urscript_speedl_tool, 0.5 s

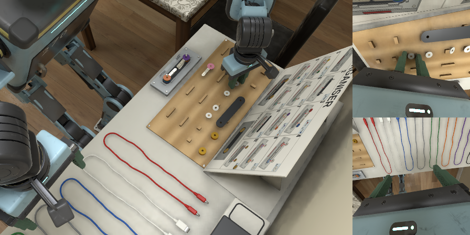R -189 541 141, 1 100 1, -53 1 -85, 110. L 195 795 533, 0 100 0, -86 0 -50, 25. Base. Camera 813, 2 89 46, 100 -2 0

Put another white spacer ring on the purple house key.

speedl(in_tool([0.000, 0.000, 0.000, 0.00, 0.00, 0.00]), a=5) # right
rq_move(0) # right
speedl(in_tool([0.000, 0.000, -0.012, 0.00, 0.00, 0.00]), a=5) # left
rq_move(233) # left
set_base([0.000, 0.000, 0.000])
